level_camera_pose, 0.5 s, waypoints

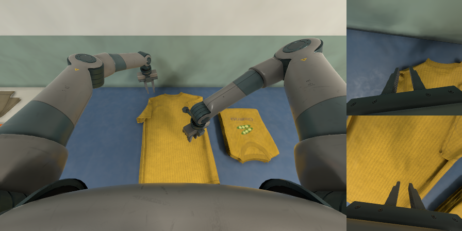R 112 640 265, 0 100 0, 85 0 52, 30. L -172 640 651, 1 100 0, 96 -1 27, 35. Base. Head 0 56. Camera 712, 0 83 55, 100 0 0
R528660316500600500585500552030 L457660413501600500596499527035 B500500500 E500500

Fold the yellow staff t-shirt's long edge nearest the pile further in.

L457659412500600500596500527035 B451522379 E501500
